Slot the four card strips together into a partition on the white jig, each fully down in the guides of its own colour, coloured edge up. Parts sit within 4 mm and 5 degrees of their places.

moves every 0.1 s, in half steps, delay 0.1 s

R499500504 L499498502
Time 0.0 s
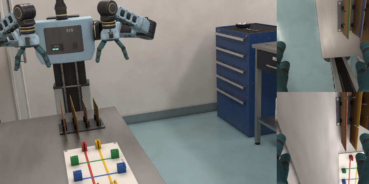C516 R382573646500600500599500515112t519434631i519566631m481566631r481434631e329546694 L463577680500600500401500485112t519566631i519434631m481434631r481566631e504554736

B500502500
B498508500
R499498502 L499500504 B496516500
B494525500
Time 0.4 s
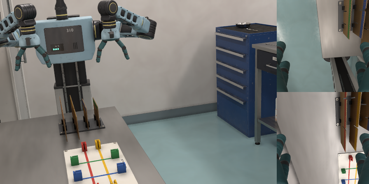C516 R383573647500600500599500515112t519434631i519566631m481566631r481434631e330546695 L464577680500600501401500485112t519566631i519434631m481434631r481566631e505554736

B493533500
B491540500
B490547500
B488552499
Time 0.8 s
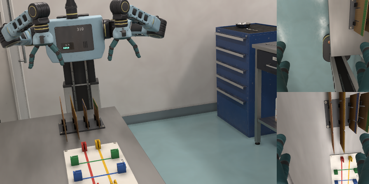C516 R398573652500600500599500515112t519434631i519566631m481566631r481434631e343546700 L479577686500600501401500485112t519566631i519434631m481434631r481566631e517554742

B487557499
B486561500
B486564500
B486565500
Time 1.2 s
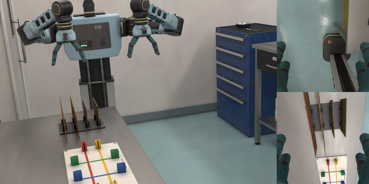C516 R421573662500600500599500515112t519434631i519566631m481566631r481434631e365546709 L502577695500600501401500485112t519566631i519434631m481434631r481566631e540554750

B486566500
B485565500
B485563499
B486561499
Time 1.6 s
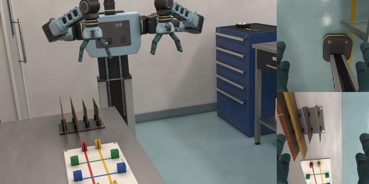C516 R448573672499600500599501515112t519434631i519566631m481566631r481434631e392546719 L529577705500600501401500485112t519566631i519434631m481434631r481566631e567554760

B488558500
B489553500
B489546500
B491540500
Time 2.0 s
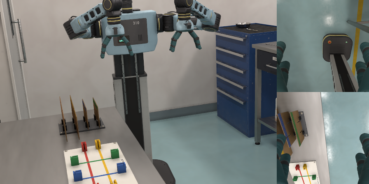C516 R471573681499600500599501515112t519434631i519566631m481566631r481434631e415546728 L552577714500600501401500485112t519566631i519434631m481434631r481566631e590554769

B493533500
B494526500
B496517500
B498509500
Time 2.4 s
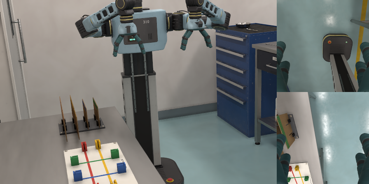C516 R483573686499600500599501515112t519434631i519566631m481566631r481434631e429546734 L564577719500600501401500485112t519566631i519434631m481434631r481566631e604554775

B500503499
L494498500 B503503497
B508505494
B512509491
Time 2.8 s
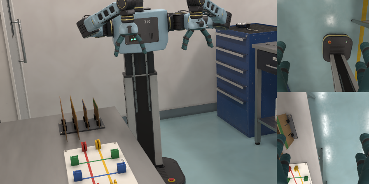C516 R483573686500600500599500514112t519434631i519566631m481566631r481434631e432546734 L565577719500600501401500486112t519566631i519434631m481434631r481566631e606554775

B515512489
B519515486
B522518483
B526521480
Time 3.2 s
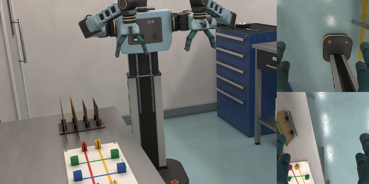C516 R485573680499600500599501511112t519434631i519566631m481566631r481434631e435546731 L568577710500600501401500489112t519566631i519434631m481434631r481566631e610554766

B529523478
B533525476
B536528473
B539531471
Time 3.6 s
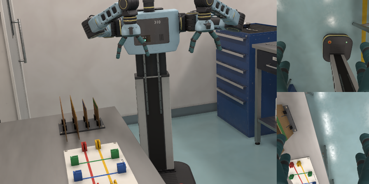C516 R487573669500600500600500504112t519434631i519566631m481566631r481434631e440546724 L571577694500600501400500496112t519566631i519434631m481434631r481566631e617554747

B542533469
B545534467
B547536465
B549538463
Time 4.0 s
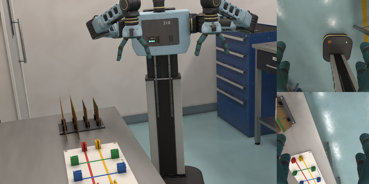C516 R489573654500600500600500495112t519434631i519566631m481566631r481434631e446546713 L575577671500600501400500506112t519566631i519434631m481434631r481566631e625554721

B552540461
B554541460
R499500502 B556542459
B557543458
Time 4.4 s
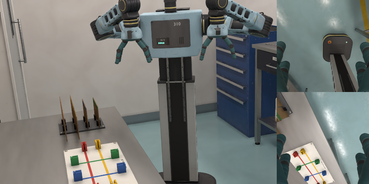C516 R488573636500600500599500483112t519434631i519566631m481566631r481434631e453546700 L576577642500600501401500517112t519566631i519434631m481434631r481566631e631554687

B558544457
B559545456
B561546455
B561546455
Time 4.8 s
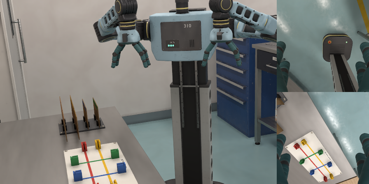C516 R485573616500600500596500470112t519434631i519566631m481566631r481434631e458546684 L573577611500600501404500530112t519566631i519434631m481434631r481566631e634554648

B561546455
B561546455
B561546455
B560545456
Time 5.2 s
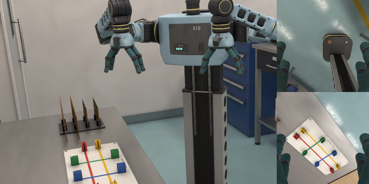C516 R480573595500600501591501458112t519434631i519566631m481566631r481434631e462546666 L566577578500600501409500542112t519566631i519434631m481434631r481566631e631554607

B559545456
B558544457
B557543458
B556542459
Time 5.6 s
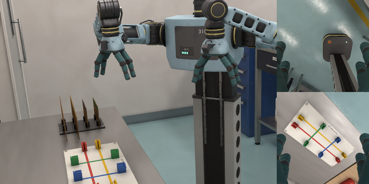C516 R472573576500600501585501447112t519434631i519566631m481566631r481434631e463546649 L555577548500600501415500553112t519566631i519434631m481434631r481566631e623554569

B554541460
B552540461
B549538463
B547536465
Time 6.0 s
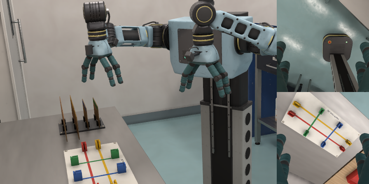C516 R462573560500600501578501437112t519434631i519566631m481566631r481434631e462546633 L541577522500600501422500563112t519566631i519434631m481434631r481566631e612554534

B545534467
B542533469
B539530471
B536528473
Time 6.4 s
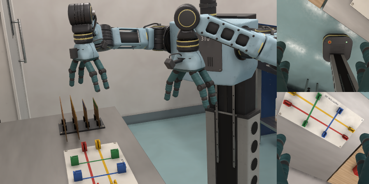C516 R453573547500600501571500430112t519434631i519566631m481566631r481434631e460546620 L528577502500600501429500570112t519566631i519434631m481434631r481566631e599554506

B532526475
B529523478
B526520481
B522518483
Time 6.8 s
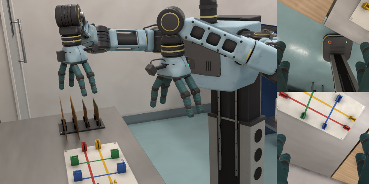C516 R446573539500600501566501425112t519434631i519566631m481566631r481434631e458546611 L517577489500600501434500575112t519566631i519434631m481434631r481566631e588554487

B518515486
B515512489
B511509492
B507506494
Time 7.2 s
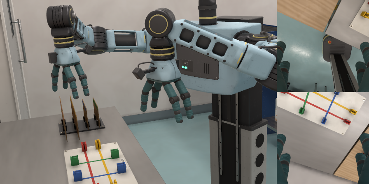C516 R441573534500600501563501422112t519434631i519566631m481566631r481434631e456546605 L511577482500600501437500578112t519566631i519434631m481434631r481566631e581554476

B504503497
hold
hold
hold
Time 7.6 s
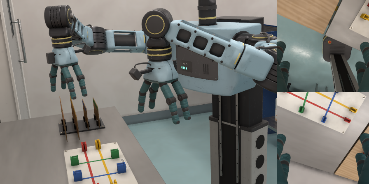C516 R440573534500600501562500422112t519434631i519566631m481566631r481434631e455546604 L510577480500600500438500578112t519566631i519434631m481434631r481566631e579554473

hold
hold
R501500528t500508500i500492500m500492500r500508500e488496530
R501502559t500512500i500488500m500488500r500512500e475490563
R499504605500502500500t500511500i500489500m500489500r500511500e464478614
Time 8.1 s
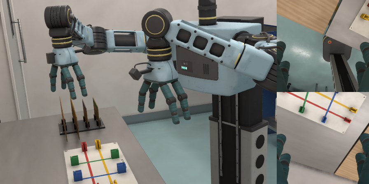C516 R440573534500600501563501422112t519436631i519564631m481564631r481436631e455546604 L510577480500600501438500578112t519566631i519434631m481434631r481566631e579554473

R498506639500504500500t500511499i500489499m500489499r500510499e468468647
R499508662501506498500t500511500i500489500m500489500r500511500e479468666
R501510673501506496500t500506500i500494500m500494500r500506500e493486673
R502512678501506496500t500506501i500490501m500490501r500510501
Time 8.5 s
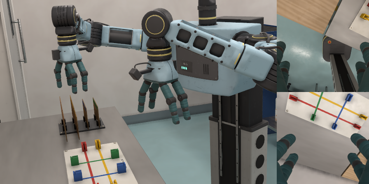C516 R440574554498600500561501421082t519452631i519550631m481550631r481450631e450541627 L510577481500600501438500578112t519566631i519434631m481434631r481566631e579554473

R502512678501506496500t500503500i500496500m500496500r500504500
R500510677503508497500t500501500i500499500m500499500r500501500
R500510677503508497500t500510499i500486499m500486499r500514499
R500510677503508499500t500500499i500500499m500500499r500500499
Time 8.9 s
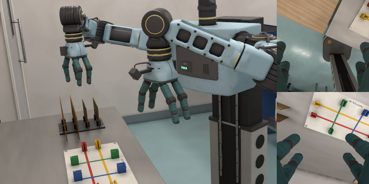C516 R440576583499600499558500419071t519457631i519543632m481543632r481456632e453544656 L510577481500600501438500578112t519566631i519434631m481434631r481566631e579554473

R502510678503508499500t500507499i500489499m500489499r500511499
R502510678503508499500t500495500i500506500m500506500r500495500
R503510676503506499500i500505500m500505500
R503510676503506499500
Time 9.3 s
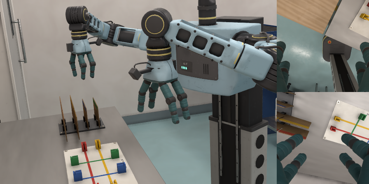C516 R440578613499600499555499416059t519462631i519536631m481536631r481463631e467551680 L510577481501600500438500578112t519566631i519434631m481434631r481566631e579554473

R503510676504506499500
R503512676504508499500
R503512676
R502510671503506499500
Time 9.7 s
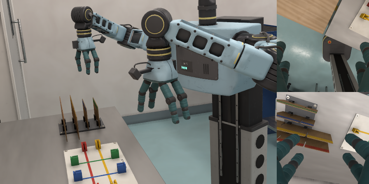C516 R441580642500600499552499414070t519457631i519543631m481543631r481458631e486558695 L510577481501600500438500578112t519566631i519434631m481434631r481566631e578554473

R503508663503506499500e630414535 Le498502499
R501506635e614388523
R503500606506504502500e592382509
R501494566e549430499
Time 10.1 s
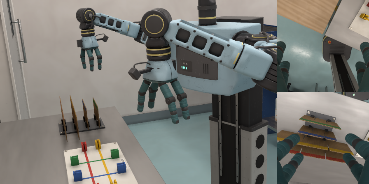C516 R441582668502600498549497413070t519457631i519543631m481543631r481458631e506552701 L509577481501600500438500578112t519566631i519434631m481434631r481566631e578554473

R500494532e522470499
hold
hold
hold
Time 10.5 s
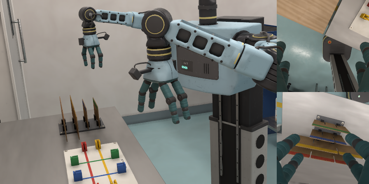C516 R441582677501600500548499412070t519457631i519543631m481543631r481458631e512544701 L509577481501600500438500578112t519566631i519434631m481434631r481566631e578554473

hold
R504498499
hold
R505498497
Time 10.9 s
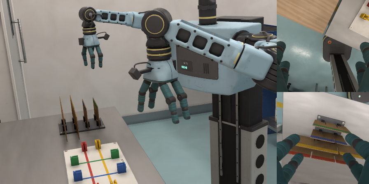C516 R441582677500600500548500412070t519457631i519543631m481543631r481458631e512543701 L510577481501600500438500578112t519566631i519434631m481434631r481566631e578554473

hold
R506498500
hold
hold
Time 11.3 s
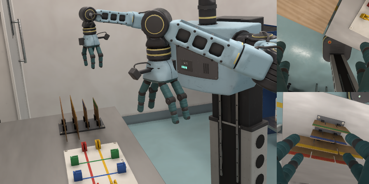C516 R441582677500600500548500412070t519457631i519543631m481543631r481458631e512543701 L509577481501600500438500578112t519566631i519434631m481434631r481566631e578554473

hold
hold
R484514491499486502500t500512500i500488500m500488500r500511500
R466532480499470502500
R444554467500448500500t500512500i500488500m500488500r500511500
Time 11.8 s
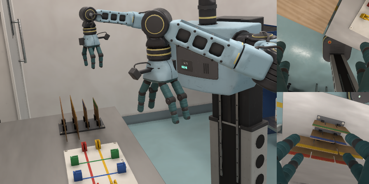C516 R441582677500600500549500413066t519459631i519541631m481541631r481459631e512544701 L510577481501600500438500578112t519566631i519434631m481434631r481566631e578554473

R427568459502430501500t500512500i500488500m500488500r500512500
R420574455502414501500t500504499i500495499m500495499r500506499
R418576454501406503500t500511498i500483496m500483496r500517496
R423576453499402502500t500503500i500496499m500496499r500505499e415524472
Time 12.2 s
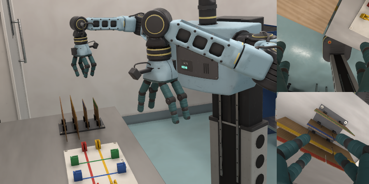C516 R430592671501600500577499436037t519474631i519527631m481527631r481473631e500545699 L509577481500600500438500578112t519566631i519434631m481434631r481566631e578554473

R423576453499402504500t500510498i500485496m500485496r500515496e418530468
R421576453499404504500t500499501i500502501m500502501r500499501
R418574454501410504500i500504502m500504502r500496502
R430566458501428504500
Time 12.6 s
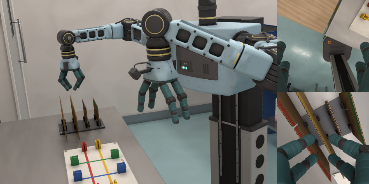C516 R416605663501600500599499487018t519481630i519516629m481516629r481484629e486549694 L509577481500600500438500578112t519566631i519434631m481434631r481566631e578554473

R444554467501446504500
R465534478501468504500t500499500
hold
hold
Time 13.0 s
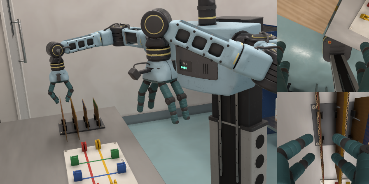C516 R405616657501600500597499523029t519477631i519522631m481522631r481478631e475553688 L509577481501600500438500578112t519566631i519434631m481434631r481566631e578554473

hold
hold
R503498499500500500500
hold
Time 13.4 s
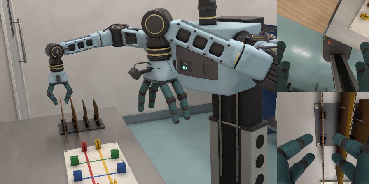C516 R404616657500600500597500525029t519477631i519523631m481523631r481478631e475553687 L510577481501600500438500578112t519566631i519434631m481434631r481566631e578554473

hold
R503512499t500505500i500495500m500495500r500506500
R503526499
R503542499i500495500m500495500r500506500
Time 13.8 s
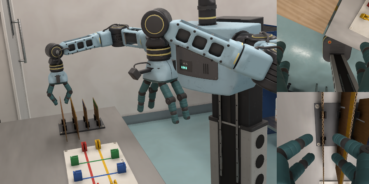C516 R404617657500600500597500525028t519478631i519522631m481522631r481478631e474553687 L509577481501600500438500578112t519566631i519434631m481434631r481566631e578554473

R504548499t500505500i500495500m500495500r500506500
R504542499i500495500m500495500r500506500
R504532499t500505500i500495500m500495500r500506500
R504518501t500505500i500495500m500495500r500506500
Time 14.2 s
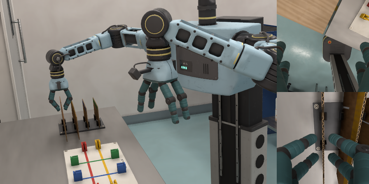C516 R404625657500600500597500525014t519485631i519515631m481515631r481487631e473554686 L509577481501600500438500578112t519566631i519434631m481434631r481566631e578554473

Rt500505500i500495500m500495500r500506500
Rt500505500i500495500m500495500r500506500
R503498499t500505500i500495500m500495500r500505500
Rt500505500i500495500m500495500r500501499
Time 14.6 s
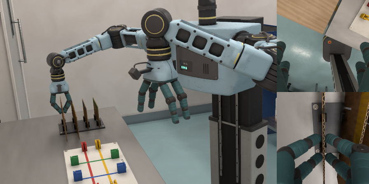C516 R404627657500600500597500525004t519490631i519510631m481510631r481492632e473554686 L509577481501600500438500578112t519566631i519434631m481434631r481566631e578554473

Rt500501500i500498499m500498499r500504499
Rt500507496i500486493m500486493r500516492
Rt500515491i500475485m500475485r500527484
Rt500520488i500469479m500468479r500533477
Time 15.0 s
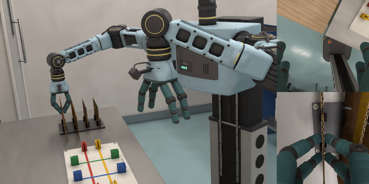C516 R404627657500600500597500525000t519493631i519508631m481509631r481494632e473554686 L509577481501600500438500578112t519566631i519434631m481434631r481566631e578554473

Rm500469479
Rt500518489
hold
R502486501
R502466501
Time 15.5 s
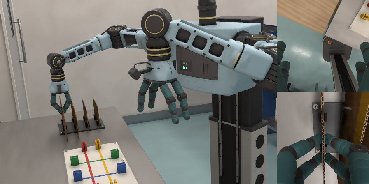C516 R404627657500600500597500525000t519494630i519507631m481507631r481495631e473554686 L509577481501600500438500578112t519566631i519434631m481434631r481566631e578554473

R503434499
R504396499
R507368492
R511352480
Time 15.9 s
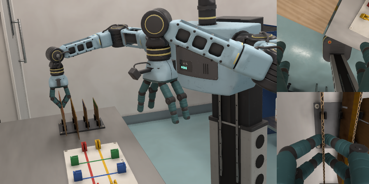C516 R404618656500600500597500525000t519494630i519507631m481508631r481495631e474553687 L509577481501600500438500578112t519566631i519434631m481434631r481566631e578554473

R526372447501500498500
R544416401
R560460364
R567486343503500497500
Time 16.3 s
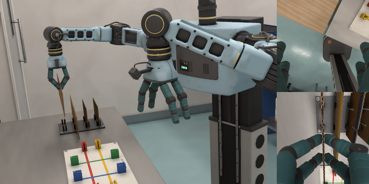C516 R407597649499600500597501525000t519494630i519507630m481508631r481495631e474552686 L510577481501600500438500578112t519566631i519434631m481434631r481566631e578554473

R571496336
R573498332503500497500
R575498333e434516419 Le496500499
R574498335501498498500e433516404
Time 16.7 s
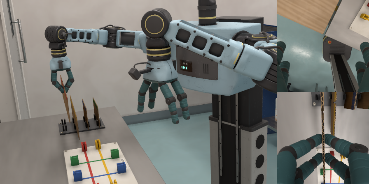C516 R417595622500600502597499525000t519494630i519507630m481508631r481495631e465555679 L509577481501600500438500578112t519566631i519434631m481434631r481566631e578554473

R574498335501498498500e435512390
R574500335503498499500
R573500332503500499500
R573502332e458502355 Le501492498
